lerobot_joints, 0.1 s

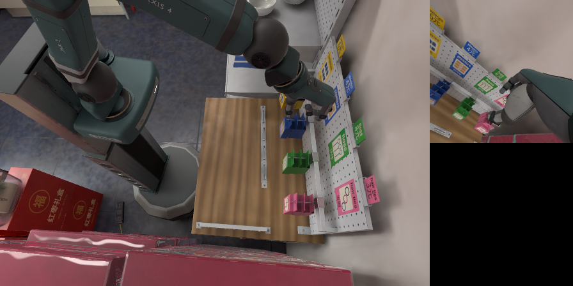R joints 2 13 103 24 -5, 629 -5 506, 4 -6 -100, 100 4 4, 32, tips 15 14 124, 15 79 125, 7 43 74. Torso joints 766. Base. Camera 512 -317 981, -16 38 -91, 97 22 -7
{"j1.pos": 1.7, "j2.pos": 12.9, "j3.pos": 103.2, "j4.pos": 24.5, "j5.pos": -5.1, "grip.pos": 34, "thumb_x.pos": 14.9, "thumb_y.pos": 14.0, "thumb_z.pos": 124.1, "index_x.pos": 15.1, "index_y.pos": 79.4, "index_z.pos": 125.3, "middle_x.pos": 6.5, "middle_y.pos": 43.2, "middle_z.pos": 73.8, "t1.pos": 765.7, "forward.pos": 0.0, "left.pos": 0.0, "turn_left.pos": 0.0}

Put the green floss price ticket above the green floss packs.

{"done": true}
